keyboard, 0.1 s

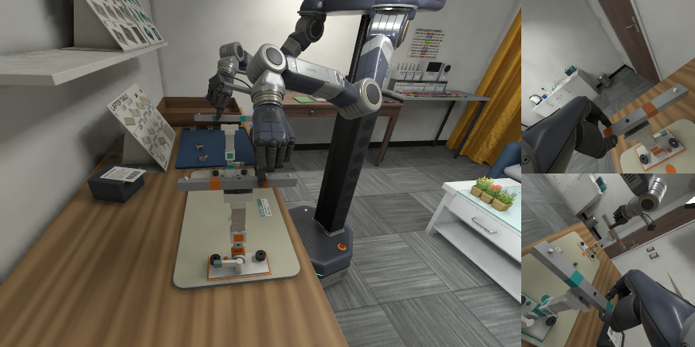R -130 245 791, -30 93 -20, 16 -16 -98, 5, tips 15 32 124, 16 59 125, 6 45 63, -10 43 56, -22 42 51. L 13 245 401, -2 99 -16, -15 16 98, 5, tips 15 -32 124, 16 -60 125, 7 -45 63, -10 -43 56, -22 -42 51. Base. Camera 1298, 3 51 86, 100 -5 0

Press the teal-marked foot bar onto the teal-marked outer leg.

R> f3 e1 l1 x5 L> f2 q1 j1 x5
